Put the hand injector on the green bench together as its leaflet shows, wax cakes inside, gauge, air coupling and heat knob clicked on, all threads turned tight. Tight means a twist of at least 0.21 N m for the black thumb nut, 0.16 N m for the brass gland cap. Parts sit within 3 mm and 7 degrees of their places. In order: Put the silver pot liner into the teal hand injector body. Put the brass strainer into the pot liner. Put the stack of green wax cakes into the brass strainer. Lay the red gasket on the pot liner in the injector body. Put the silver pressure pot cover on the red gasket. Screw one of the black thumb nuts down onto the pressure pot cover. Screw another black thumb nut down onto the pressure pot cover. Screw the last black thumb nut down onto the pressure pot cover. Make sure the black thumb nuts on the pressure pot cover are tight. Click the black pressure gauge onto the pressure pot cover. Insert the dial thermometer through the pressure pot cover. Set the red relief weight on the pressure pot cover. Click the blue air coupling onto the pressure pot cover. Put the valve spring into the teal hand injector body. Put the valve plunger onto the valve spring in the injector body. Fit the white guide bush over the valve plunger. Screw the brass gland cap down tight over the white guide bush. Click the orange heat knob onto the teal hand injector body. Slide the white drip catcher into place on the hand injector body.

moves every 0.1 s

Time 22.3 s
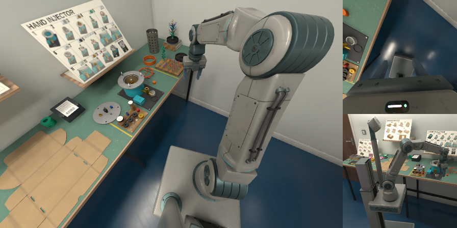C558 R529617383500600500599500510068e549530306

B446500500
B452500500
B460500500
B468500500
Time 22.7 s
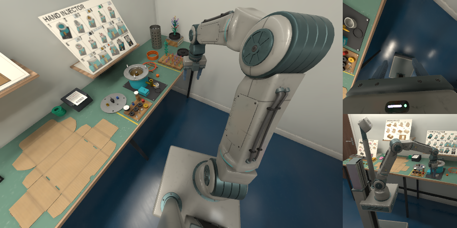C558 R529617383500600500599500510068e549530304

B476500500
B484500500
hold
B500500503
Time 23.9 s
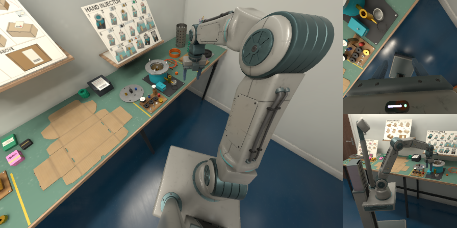C558 R529618383500600500599500510068e549530301

B522501566
B523502571
R499500500 B525502575
B526502578
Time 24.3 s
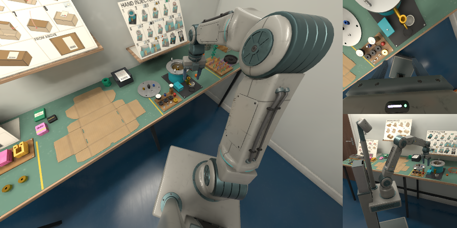C558 R529618383500600500599500510068e549530301

B527502580
B527502583
B528502584
B528502585
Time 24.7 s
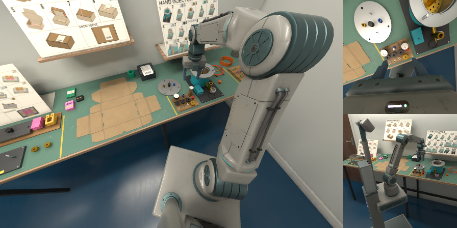C558 R529618383500600500599500510068e550530301

B528502584
B527503583
B526502581
B525502578
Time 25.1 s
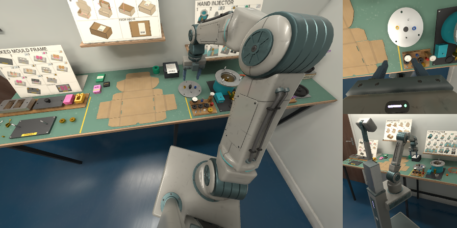C558 R529618383500600500599500510068e549530301

B525502574
B524502571
B522502565
B519502559
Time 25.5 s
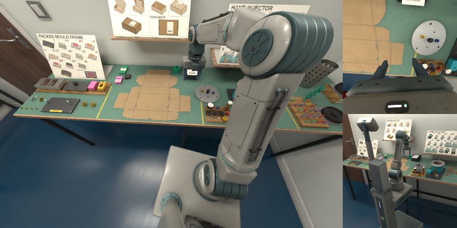C558 R529618383500600500599500510068e549530301

B517502554
R501500500 B516502548
B514501540
B511501532
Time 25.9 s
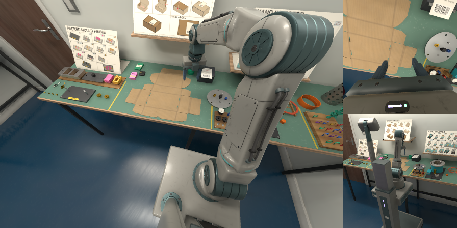C558 R529618383500600500599500510068e549530302

B508501525
B506501520
R501500500 B503501511
hold
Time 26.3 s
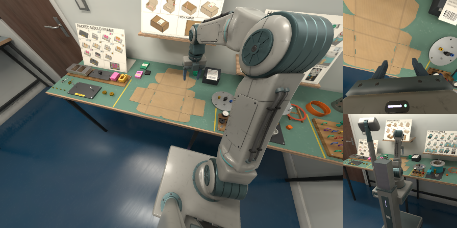C558 R529618383500600500599500510068e548530302

hold
hold
hold
R499507512505507498500 B500500500
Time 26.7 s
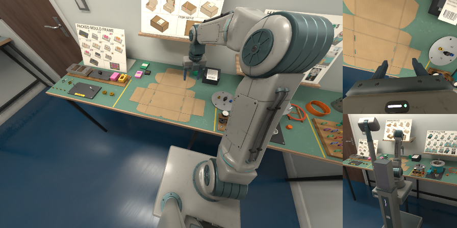C558 R529618384500600500600500509068e548530302

R498515525511515495500
R496524537517523492500
R496528544521529490500
R496529549524531489500
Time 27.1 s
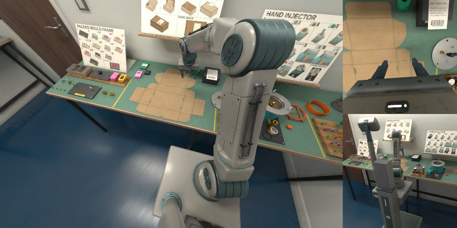C558 R528628400517596523596490472068e541534308

R496530551525532488500
R498530550525533488500
R500529549525533488500
R504525546523528489500
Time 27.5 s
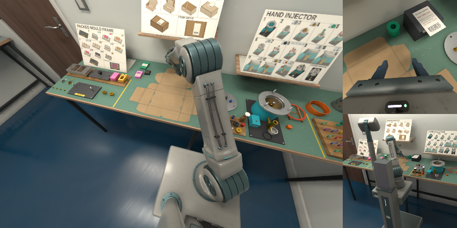C558 R528641421547579538570493429068e519549321

R509522542518522491500
R516518537511513495500
R519517533505505498500
R519512526
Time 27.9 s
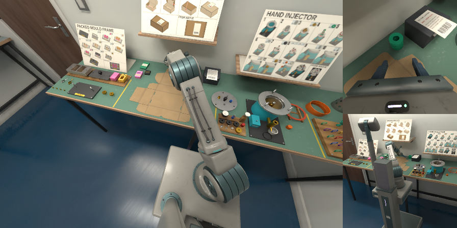C558 R534648436558571540557499418068e511568332

R515508518
R508504509
R503501503
hold
hold
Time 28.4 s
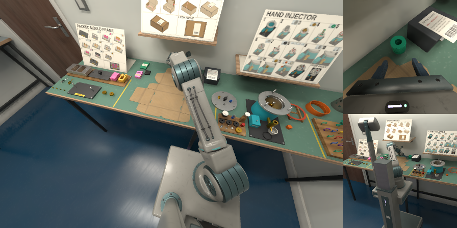C558 R537650439558571540557499418068e514572336

R507507505
R514514510
R519518514
R519517514
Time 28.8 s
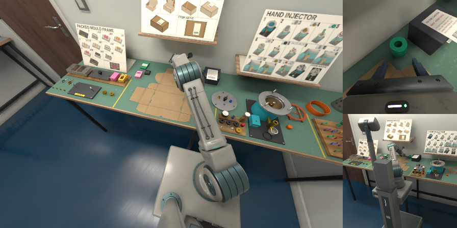C558 R542654443558571540557499418068e516577339

R519513514500500500500
R519509513
R518505513
R517503512
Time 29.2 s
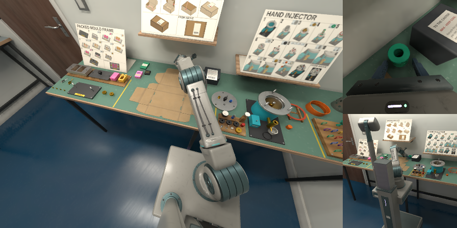C558 R550659449559571540557499418068e522584344

R513502509
R508502505
R503500502
hold
